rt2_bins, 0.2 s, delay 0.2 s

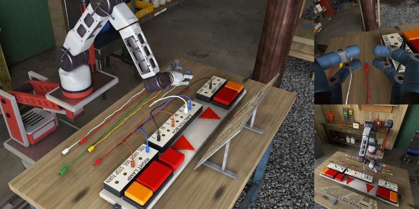R 804 232 994, 1 96 -28, 99 -5 -14, 20, tips 18 -18 131, 18 18 131, -18 19 147, -18 -19 146. Base. Camera 1449 -960 1807, -45 67 -60, 83 56 1

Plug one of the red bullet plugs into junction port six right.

0 126 136 107 128 122 126 216 128 128 128 128 128 128 128 128 128 128 128 128 128 128 128
